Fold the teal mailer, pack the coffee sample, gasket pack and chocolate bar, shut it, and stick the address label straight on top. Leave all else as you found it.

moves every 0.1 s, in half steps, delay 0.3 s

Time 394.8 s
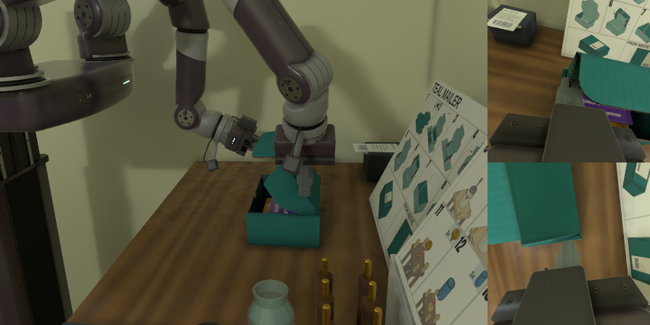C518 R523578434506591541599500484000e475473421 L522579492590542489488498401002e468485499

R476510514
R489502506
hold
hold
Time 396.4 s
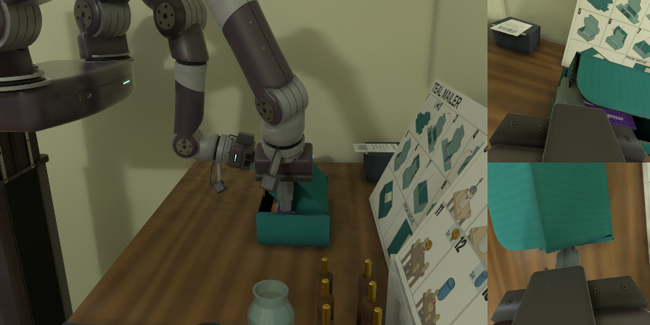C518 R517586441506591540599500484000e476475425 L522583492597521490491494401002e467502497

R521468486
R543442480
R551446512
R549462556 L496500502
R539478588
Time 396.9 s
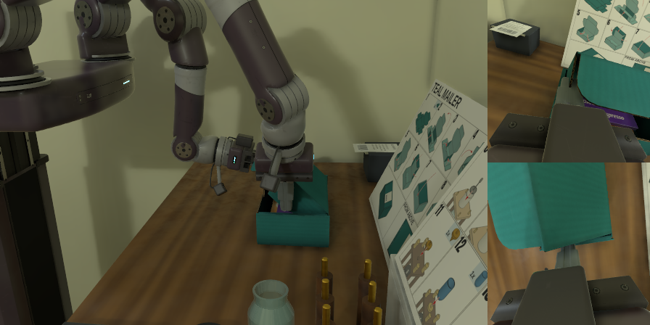C518 R520582438507591540599500484000e476472424 L522583492597521490491494401002e467502497

R527492612
R518502622
R512506623
R508508583506502500500
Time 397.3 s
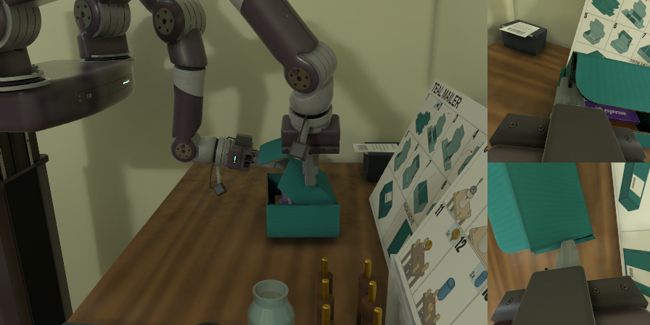C518 R530574447507592538599499484000e477472433 L521584495598521496498493400012e466503496

R499504543
R496502513
hold
R499498499500500500500 L497498500500500500510
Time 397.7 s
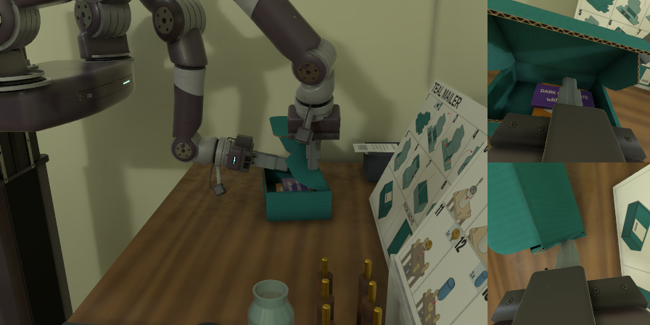C518 R533576468506592540599500484000e478476443 L522583492597521490491494401000e467502496

R492488476500510494500 L486492515503496506508
R481476444500522489510 L470484532508490515512
R474470443504534484508 L463478543508488518500
R470474464508542483505 L467476548505488518506
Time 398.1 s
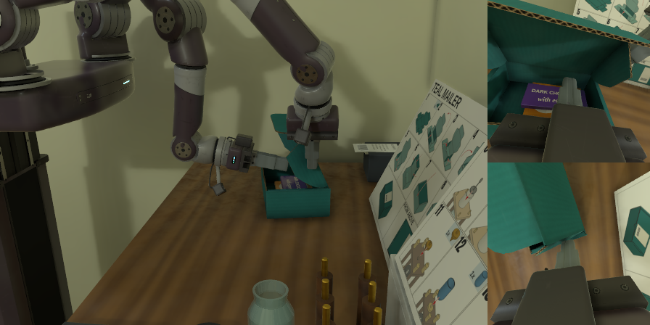C518 R533576468507591540599500483000e478474442 L521583492597522490491494401008e466501497

R469482480509546481500 L475478553501492517500
R470486488511546483507 L482478557498494514505
R470488491511546483500 L485480560496496513500
R470486494512546481505 L487478559498498511506
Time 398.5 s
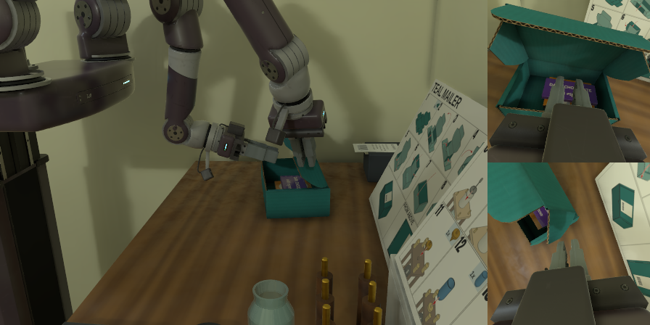C518 R528570458529587539590489457010e470462437 L515579502594535499499498400018e466489500

R467488497512546481500 L489478556500500511500
R469488498513546482506 L494478557502504513505
R470492503513546482500 L505480551506512511500
R473494508515546484508 L513486542510520509503
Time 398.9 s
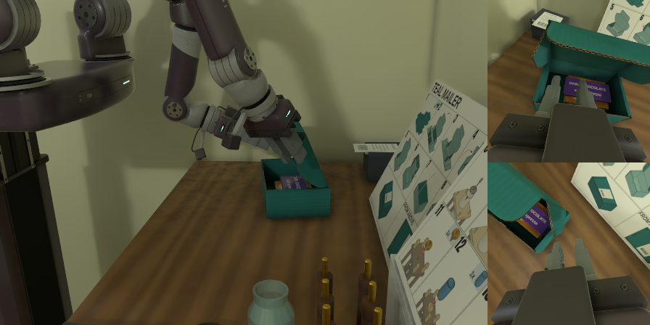C518 R521568457553578532567483428022e458460439 L512575514590545499501496400029e469479512

R477498519515546484500 L518490530514524508500
R479502532518544484504 L519490520517524505503
R498512544515528484500 L520492516517524505500
R525522556508504483500 L520492513516526506500
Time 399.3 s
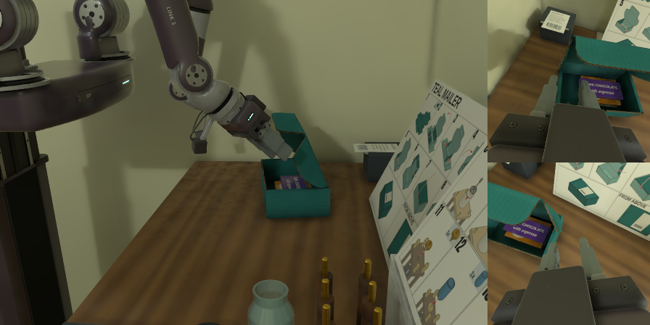C518 R516566458572568517536485408036e449462446 L513571524585552492490502400037e471472529

R529518546502494489500 L515494511510518504500
R512506519501496496500 L506496505504508501500
R500498503
hold
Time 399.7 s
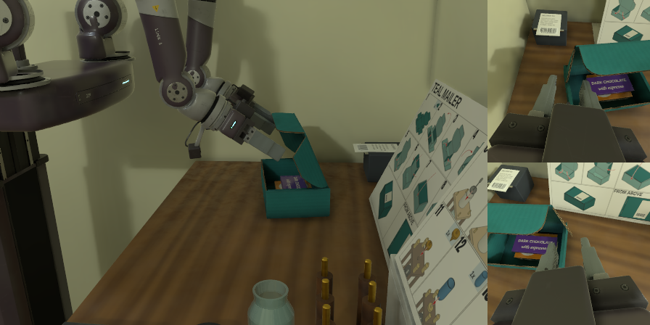C518 R518570468581557511521490403040e451471456 L518570527581557483472512405040e471468537

hold
hold
hold
R500500497
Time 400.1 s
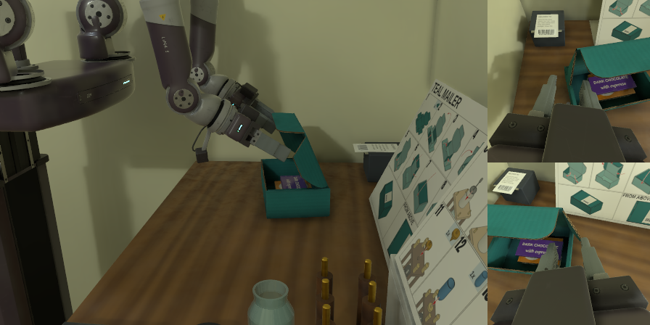C518 R518570470581557513522490403040e451471456 L518570527580557482470513406040e471467538

hold
hold
R503496494494488500500e501498482 L503502497500498500500
R505494488490474502503 L510508495
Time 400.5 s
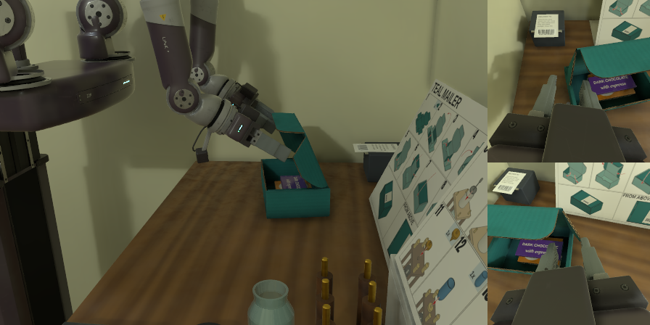C518 R519570469581557513522490403040e451471456 L518570528580557482470513406040e471467538

R506494484489470503500 L512510492
R509494484489470503500 L512508492500498503500
R509498487489472500500 L511508494
R511502488489472500500 L513508495499498501500
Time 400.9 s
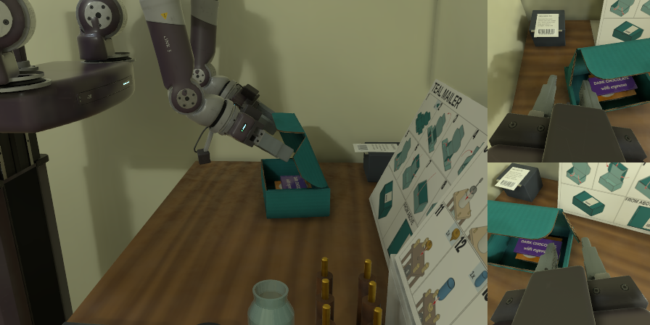C518 R520569468579558520534486407043e452470450 L520571527580557483471513405040e472469537

R518510495490478502500 L513508495
R526520505496488502497 L511508494499498501500
R530524512499496501500 L513508495
R526524513 L511508497501498501500
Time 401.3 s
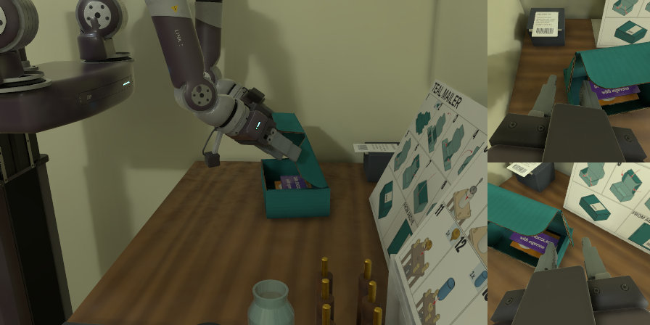C518 R523570465573561531553478418043e455470445 L523574526579558484472512405040e474471535

R513512509 L504504498
R503502503 L499500499500500500500
hold
R497496500501500499480 L499498499500500500480
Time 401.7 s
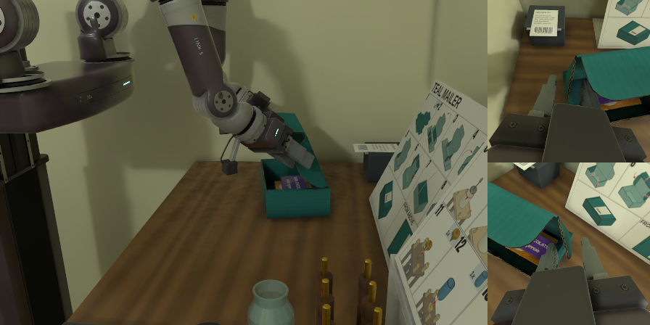C518 R529575468571563532556478420040e459476446 L526576525579559485473512404040e475472534

hold
hold
R499500499
R499498499500500500480 L497498500500500500480
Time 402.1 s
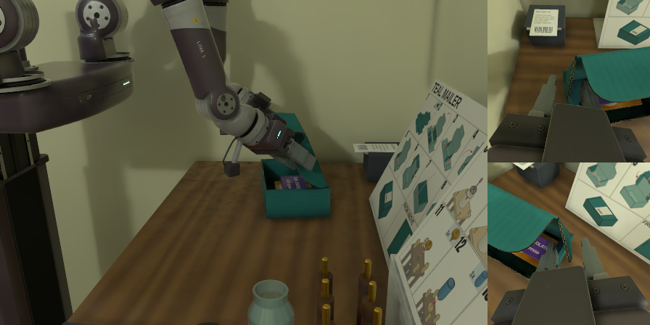C518 R529575468571562532556478420020e459476446 L526576525579559485473512404020e475472534

hold
hold
hold
hold
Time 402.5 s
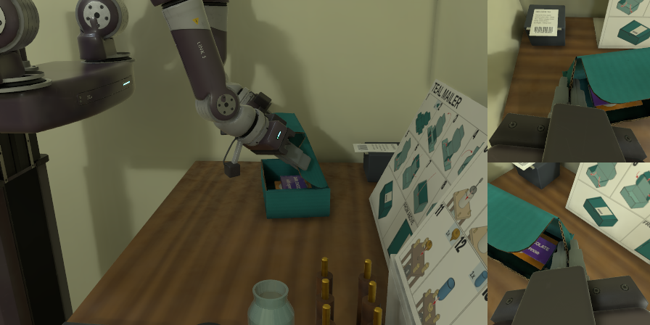C518 R529575468571562532556478420006e459476446 L526576525579559485473512404006e475472534

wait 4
R496496499
hold
hold
hold
R496498496504510498500 L497498492497494500500
R493500490508522500500 L498498482494490500500
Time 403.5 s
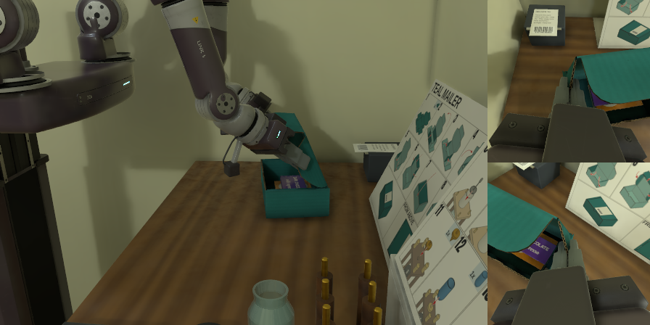C518 R529575468571563532556478420006e459476446 L526576525579559485473512404006e475472534

R489500485510528501500 L499498472494490500500
R488500478511532500500 L500498465493490499500
R489498471510534498500 L501498457493490499500
R489498468510534498500 L502498450493492499500
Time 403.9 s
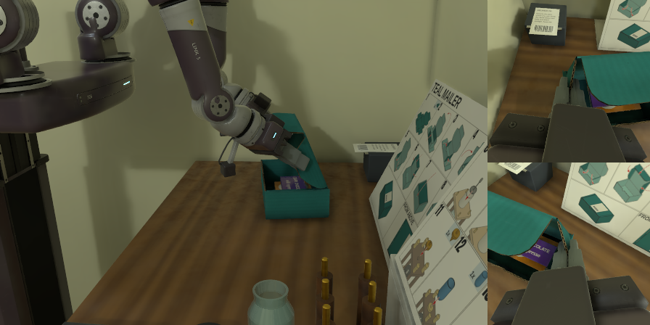C518 R528575466575561525544482412006e458476447 L526576522579559488479508403006e475472529

R489500465511534500500 L501498446493492499500
R487500461513534498500 L499500445494494497500
R488500459511536497500 L501500443494494497500
R488500459510536495500 L501500443493494499500
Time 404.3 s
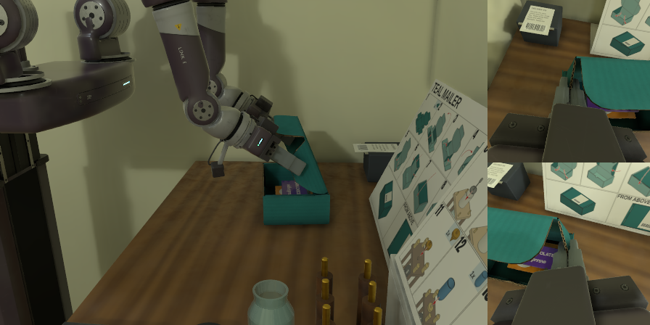C518 R526576459580559511520490403006e456476449 L527576512581558491487503401006e474473518

R488500459510534495500 L501500443491494498500
R487500461510534495500 L499502445493494496500
R487500461510534493500 L499502445494494495500
R490500464509530490500 L498502449493496493500
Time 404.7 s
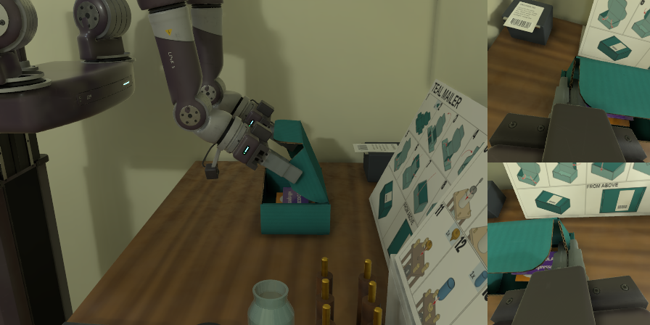C518 R523576450582557494494498400006e455477450 L527576500582557493492499400006e472475508

R493500478505518494500 L496502469
L497500489
hold
hold
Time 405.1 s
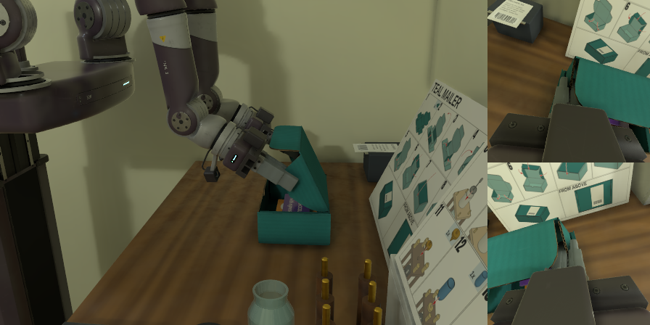C518 R521577443582553481474505404006e455479451 L527577490585553494496495400006e469478499

hold
hold
R494504500498500487500 L494506503498500487500
R490512502498500476500 L490514505496498478500
R486518503495498470500 L486520506496498472500
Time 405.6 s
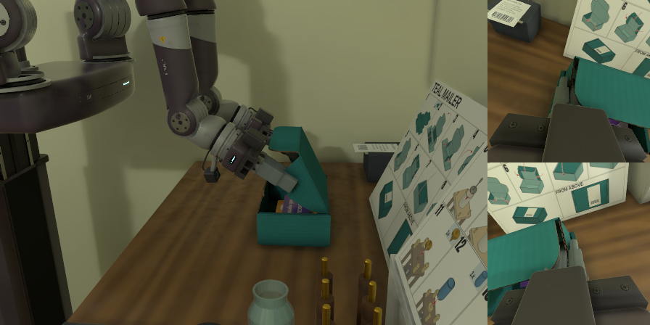C518 R521577443582553480474505404006e455479451 L527577490585553493496494400006e469478499

R486520503493498469500 L485522505497502468500
R487520502493498469500 L486522503497504468500
R489516500493496472500 L489520503499504472500
R490510499496496483500 L492512503499502483500
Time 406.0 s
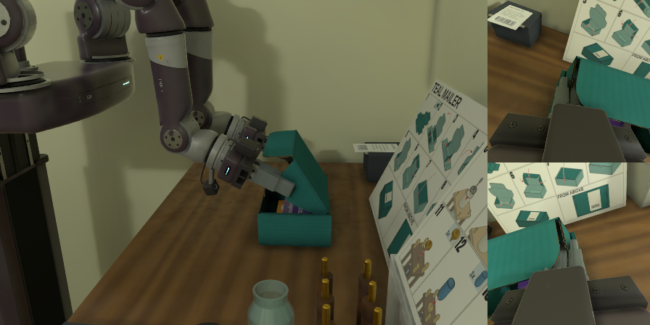C518 R519580443590537479475507403006e455492453 L525580491593537493495493400006e469492496

R494502500e491516498
hold
R497496500500500500500
R499498501500500500510
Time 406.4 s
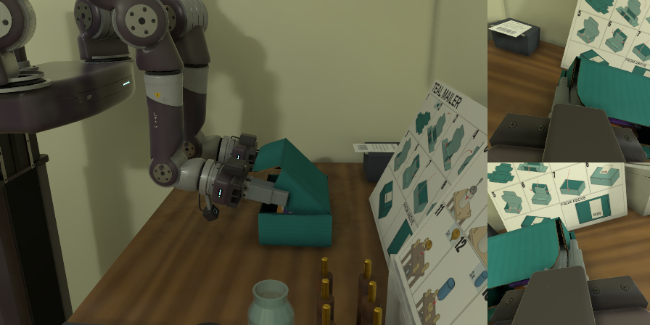C518 R518583443596521480479507403006e454503453 L524583491597521491492493401006e468502496

R499498501
R493498502
R475494504
R452490508 L499500501
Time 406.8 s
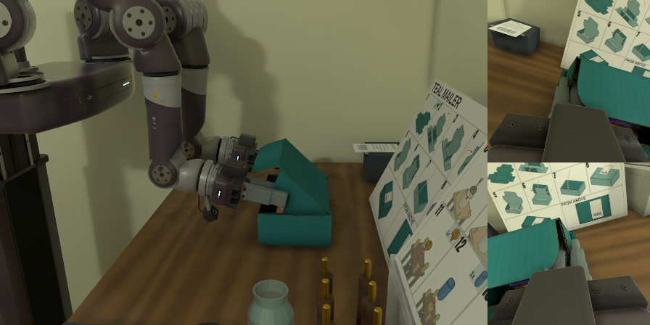C518 R518583443596521480478507403016e454502453 L524583491597521491492492401006e468502496

R441488508e491490524
R445486501499498501500
R465486473491488516500
R484484444484476532497
